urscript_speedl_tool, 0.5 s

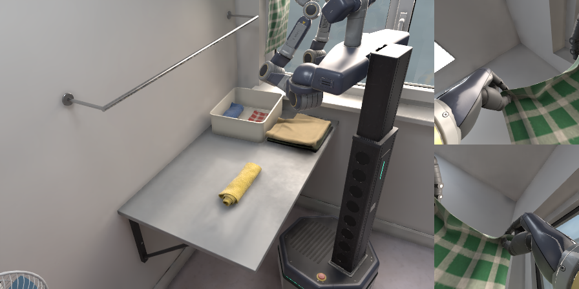R 328 213 1760, -92 -19 34, 16 -98 -9, 0, tips 16 42 122, 16 54 124, 7 45 62, -10 43 56, -22 42 51. L 233 212 1599, -74 -18 64, -16 98 9, 0, tips 14 -41 123, 17 -52 124, 6 -45 62, -10 -43 56, -22 -42 51. Base. Camera 1808, -4 56 83, 100 7 0

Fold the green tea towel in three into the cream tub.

speedl(in_tool([0.000, 0.000, 0.000, 0.00, 0.00, 0.00]), a=5) # right
rq_move(255) # right
set_thumb([0.000, 0.000, 0.000]) # right
set_index([0.000, 0.000, 0.000]) # right
set_middle([0.000, 0.000, 0.000]) # right
set_ring([0.000, 0.000, 0.000]) # right
set_little([0.000, 0.000, 0.000]) # right
speedl(in_tool([0.000, 0.000, 0.000, 0.00, 0.00, 0.00]), a=5) # left
rq_move(255) # left
set_thumb([0.000, 0.000, 0.000]) # left
set_index([0.000, 0.000, 0.000]) # left
set_middle([0.000, 0.000, 0.000]) # left
set_ring([0.000, 0.000, 0.000]) # left
set_little([0.000, 0.000, 0.000]) # left
set_base([0.000, 0.000, 0.000])
